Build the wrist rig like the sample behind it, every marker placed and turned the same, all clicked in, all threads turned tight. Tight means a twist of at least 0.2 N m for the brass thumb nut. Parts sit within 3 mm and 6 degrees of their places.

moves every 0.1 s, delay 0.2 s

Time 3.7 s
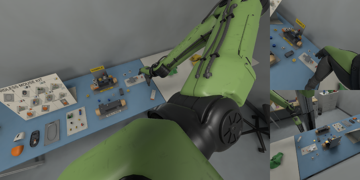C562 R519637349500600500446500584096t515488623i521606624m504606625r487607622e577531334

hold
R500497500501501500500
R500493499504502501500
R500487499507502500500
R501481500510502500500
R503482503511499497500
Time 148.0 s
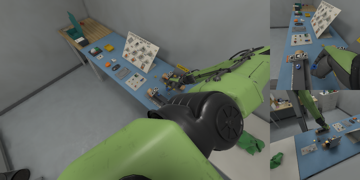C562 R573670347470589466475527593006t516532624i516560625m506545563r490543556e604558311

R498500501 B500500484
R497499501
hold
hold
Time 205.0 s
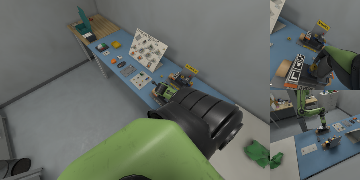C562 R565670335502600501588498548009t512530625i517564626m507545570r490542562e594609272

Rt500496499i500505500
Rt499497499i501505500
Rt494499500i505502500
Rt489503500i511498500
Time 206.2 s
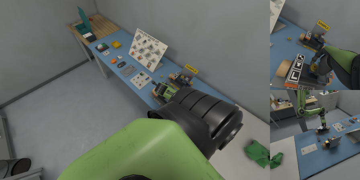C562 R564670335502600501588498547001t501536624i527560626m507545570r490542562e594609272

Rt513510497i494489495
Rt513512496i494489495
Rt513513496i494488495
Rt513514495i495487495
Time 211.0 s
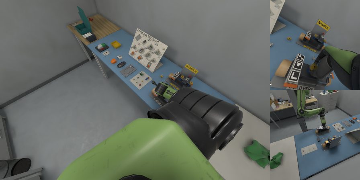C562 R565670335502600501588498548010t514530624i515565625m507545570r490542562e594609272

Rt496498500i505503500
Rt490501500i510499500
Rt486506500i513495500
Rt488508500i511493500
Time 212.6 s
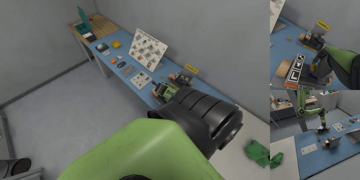C562 R565670335502600501588498548008t508531624i520564626m507545570r490542562e594609272

Rt504500500i497501500
Rt502498499i499504500
Rt501497499i499505500
Rt498498500i502503500
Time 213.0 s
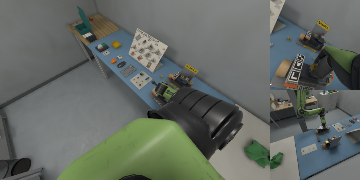C562 R565670335502600501588498548012t513528624i515567626m507545570r490542562e595609272

Rt492500500i507500500
Rt487504500i512496500
Rt487508500i513493500
Rt493508500i508493500
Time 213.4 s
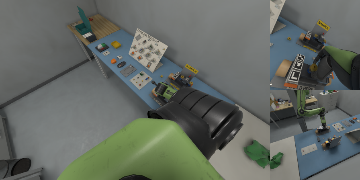C562 R565670335502600501588498547015t508527624i520569626m507545570r490542562e594609272

Rt502510499i500490498
Rt510513498i494487496
Rt512514498i493486496
Rt513509499i494490497
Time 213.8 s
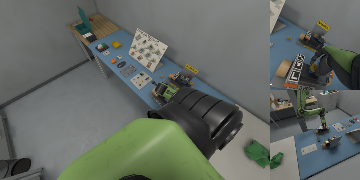C562 R565670335502600501588498547001t500536624i529559625m507545570r490542562e594609272

hold
Rt513510498i494490496
Rt513511497i494489495
Rt514512496i494489495
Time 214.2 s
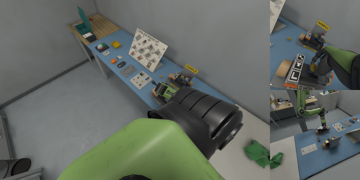C562 R565670335502600501588497547002t503535624i527560626m507545570r490542562e594609272

Rt513513495i494488495
Rt513515495
Ri497486495
Rt510517494
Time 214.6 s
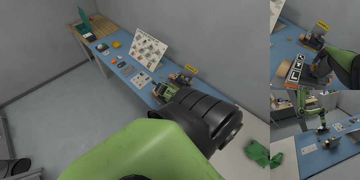C562 R565670335502600501588498548009t509530624i519564626m507545570r490542562e594609272

Rt503499499i498502500
Rt502497499i499505500
Rt500497500i500504500
Rt495499500i505502500
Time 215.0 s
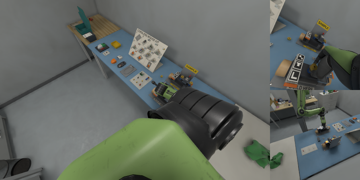C562 R565670335502600501588498547013t513528624i516567626m507545570r490542562e594609272

Rt489503500i511498500
Rt486507500i513494500
Rt490508500i510492500
Rt498509500i503491499
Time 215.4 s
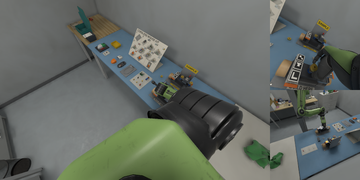C562 R565670335502600501588498547013t505528624i524568626m507545570r490542562e594609272

Rt507512499i496488497
Rt511514498i492486496
Rt513510499i493489497
hold
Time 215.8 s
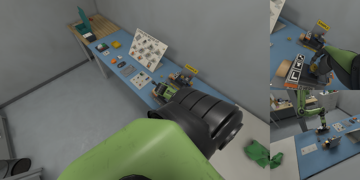C562 R565670335502600501588498547001t500536624i529559625m507545570r490542562e594609272

Rt513510498i495489496
Rt513511497i494489495
Rt514512496
Rt514513495i494488494
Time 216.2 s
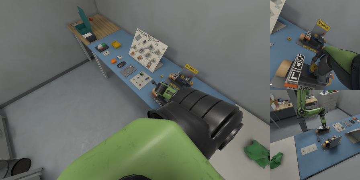C562 R564670335502600501588497547003t503534625i526561626m507545570r490542562e594609272

Ri495487495
Rt513516495i496486495
Ri498485495
Rt503501499i497501500
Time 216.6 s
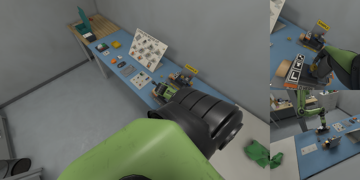C562 R565670335502600501588497547009t509530624i519565626m507545570r490542562e594609272

Rt500498499i498504500
Rt500497499i500504500
Rt497498500i504502500
Rt491501500i509500500
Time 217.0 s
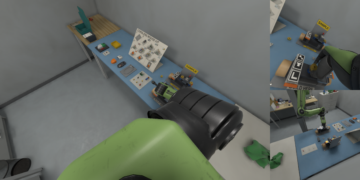C562 R565670335502600501588498548013t514528624i515568626m507545570r490542562e595609272

Rt486505500i513496500
Rt487508500i512493500
Rt494508499i506492499
Rt504511499i498489498
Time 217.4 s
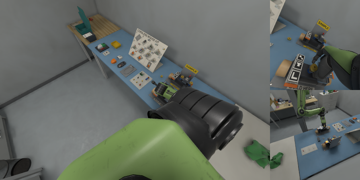C562 R564670335502600501588498547011t502529624i527567626m507545570r490542562e594609272

Rt511514498i493486496
Rt512514498i493486496
Rt513509499i494490497
hold
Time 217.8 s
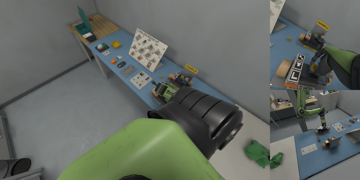C562 R564670335502600501588498547000t501537624i528559625m507545570r490542562e594609272

Rt513509498i494490496
Rt513511497i494489495
Rt513512496i494488495
Rt513514495i495488495
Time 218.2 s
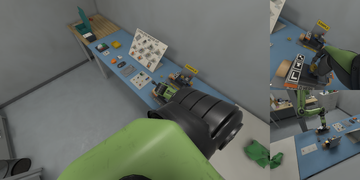C562 R565670335502600501588497548004t504534625i525561626m507545570r490542562e594609272

Ri496487495
Rt511516494i497486495
hold
Rt502498499i498503500
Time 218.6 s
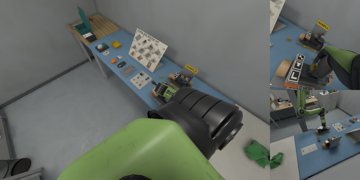C562 R565670335502600501588497548009t512531625i517565626m507545570r490542562e594609272

Rt500496500i499505500
Rt498496500i501505500
Rt493499500i506502500
Rt487503500i511497500
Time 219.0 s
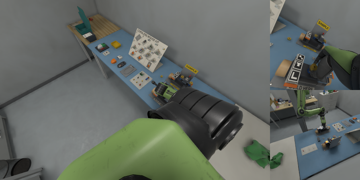C562 R565670335502600501588498548014t514528624i515568626m507545570r490542562e595609272

Rt486507500i513493500
Rt491508500i509492500
Rt500510499i501491499
Rt509513499i495488497
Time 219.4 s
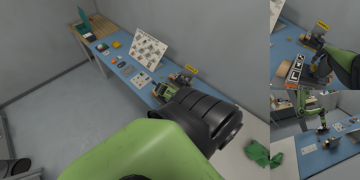C562 R565670335502600501588498547007t498532624i530563626m507545570r490542562e594609272

Rt512514497i493486495
Rt513509499i494490497
hold
Rt513509498i494490496
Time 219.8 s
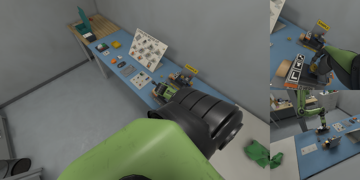C562 R565670335502600501588498547000t501537624i528559625m507545570r490542562e594609272

Rt513510497i494489495
Rt513511496i494489495
Rt513513495i495488495
Rt512515495i495487495
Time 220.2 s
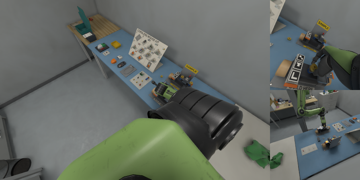C562 R565670335502600501588498547005t505533624i523562626m507545570r490542562e594609272

Rt511516495
Rt510517495
Rt503500499i498502500
Rt502497499i499505500
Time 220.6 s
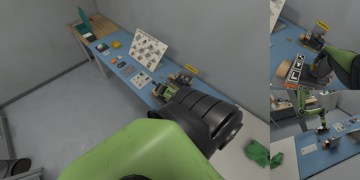C562 R565670335502600501588498548010t512530625i516565626m507545570r490542562e594609272

Rt501497499
Rt496498500i504502500
Rt490501500i510499500
Rt486506500i514495500
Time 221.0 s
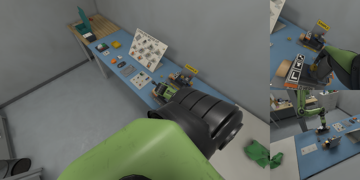C562 R565670335502600501588498547015t514527624i515569626m507545570r490542562e594609272

Rt487508500i511493500
Rt496509500i504492499
Rt506512499i497489498
Rt512514498i493486496
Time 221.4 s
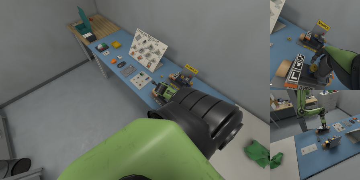C562 R565670335502600501588498547007t498532624i530564626m507545570r490542562e594609272

Rt514509499i494489497
hold
Ri494490496
Rt513510497
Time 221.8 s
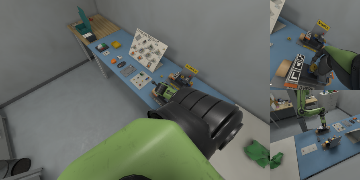C562 R565670335502600501588498547001t502536624i528560626m507545570r490542562e594609272

Rt513511496i494489495
Rt513513495i494488495
Rt513514495i494487495
Rt512515495
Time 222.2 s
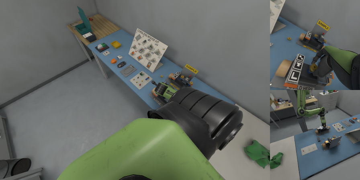C562 R565670335502600501588498548006t505532624i523563626m507545570r490542562e594609272

Rt511517495i498486496
Rt504501500i497501500
Rt502499500i498503500
Rt501497499i499504499
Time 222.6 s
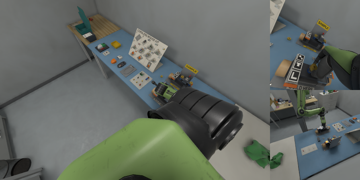C562 R565670335502600501588497547011t513529625i515566626m507545570r490542562e594609272

Rt499498499i503503499
Rt493500499i508501500
Rt487504500i512496500
Rt487508500i513493500
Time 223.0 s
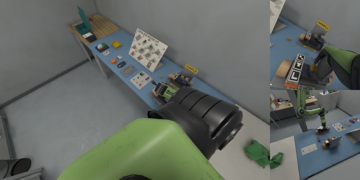C562 R565670335502600501588498547015t511527624i518569625m507545570r490542562e594609272

Rt492509500i507492500
Rt502511500i500490499
Rt510513499i494487497
Rt513514498i493486496
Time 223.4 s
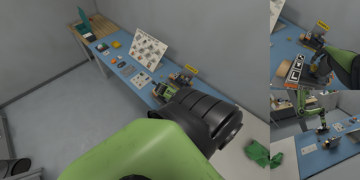C562 R565670335502600501588498547002t499536624i530560625m507545570r490542562e594609272

Rt514509499i494489497
Ri494489496
Rt514510498i494489495
Rt514511497i494488495
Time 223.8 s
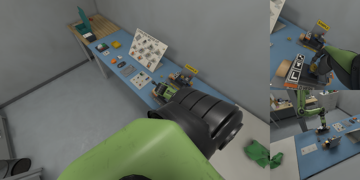C562 R565670335502600501588497547002t502535624i527561626m507545570r490542562e594609272

Rt514512496i494488495
Rt514513495i494487495
Ri495486495
Rt510516494i496485495
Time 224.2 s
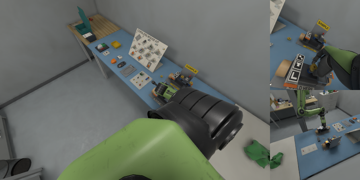C562 R565670335502600501588497548007t507532625i522564626m507545570r490542562e594609272

hold
Rt502499499i499502499
Rt500496500i500505500
Rt499497500i501505500
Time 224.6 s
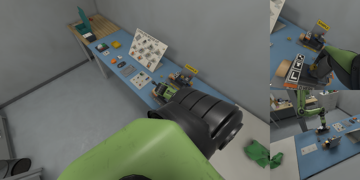C562 R565670335502600501588498548010t514530624i515565626m507545570r490542562e594609272

Rt494499500i505502500
Rt489502500i511498500
Rt486506500i513494500
Rt490508500i510492500
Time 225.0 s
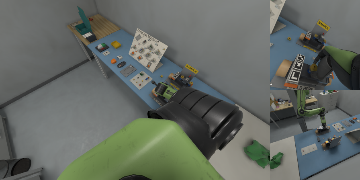C562 R565670335502600501588498547015t510527624i519569625m507545570r490542562e595609272

Rt498510499i503491499
Rt507513499i496488498
Rt511514498i492486496
Rt513509499i494490497
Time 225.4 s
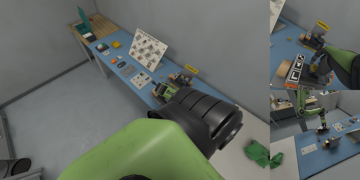C562 R565670335502600501588498547000t500537624i529559625m507545570r490542562e594609272

hold
Rt513509498i495490496
Rt512511497i494490495
Rt513512496i494489495
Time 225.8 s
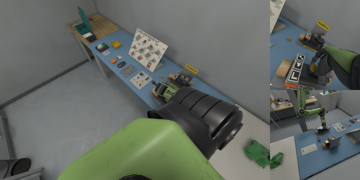C562 R565670335502600501588497547002t503535625i527560626m507545570r490542562e595609272

Ri494488495
Rt512514495i495487495
Rt511515494i496486495
Rt510516494
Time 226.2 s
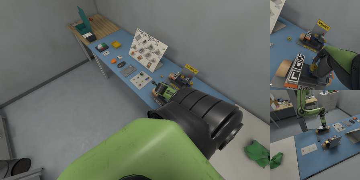C562 R565670335502600501588498548007t508532625i520564626m507545570r490542562e595609272

Rt503500499i498501500
Rt501497499i499504500
Rt500497500i500505500
Rt496498500i503503500
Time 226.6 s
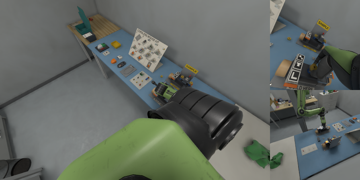C562 R565670335502600501588498547011t514529624i515566626m507545570r490542562e594609272

R500500500t491501500i509500500
Rt487505500i513496500
Rt487508500i512493500
Rt494509500i506492500
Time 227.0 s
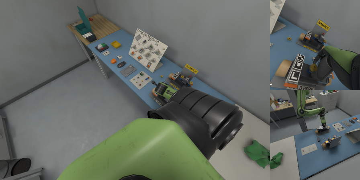C562 R565670335502600501588498547014t507527624i522569626m507545570r490542562e594609272

Rt503511499i498489498
Rt511514498i493486496
Rt512513498i493486496
Rt513509499i494490497
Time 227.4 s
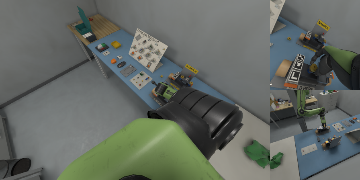C562 R565670335502600501588498547000t500537624i528559625m507545570r490542562e594609272

hold
Rt513509498i494490496
Rt514511497i494489495
Rt514512496i494489495
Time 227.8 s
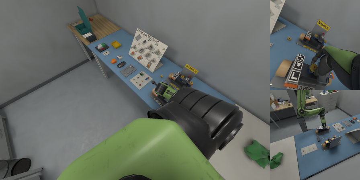C562 R565670335502600501588497547002t502535624i526560626m507545570r490542562e594609272

Rt514514495i495488495
Ri496487495
Rt511516494
Ri499485495
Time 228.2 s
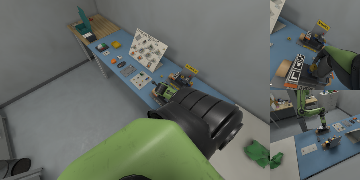C562 R565670335502600501588498548009t510530625i518565626m507545570r490542562e595609272

Rt503499499i498502499
Rt501497500i499505500
Rt499497500i501505500
Rt494500500i507502500
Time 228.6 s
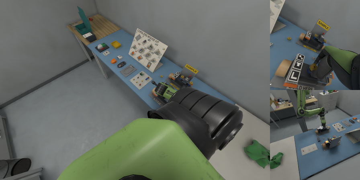C562 R565670335502600501588498547013t513527624i515567625m507545570r490542562e594609272

Rt489504500i512497500
Rt486507500i513493500
Rt491508500i508492500
Rt500510499i501491499
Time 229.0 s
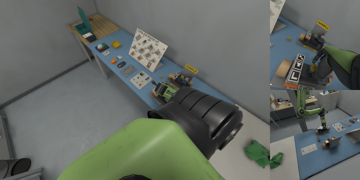C562 R565670335502600501588498547011t502530624i527566626m507545570r490542562e594609272

Rt509513498i495488497
Rt512514498i493486496
Rt513509499i494489497
Rt513509499
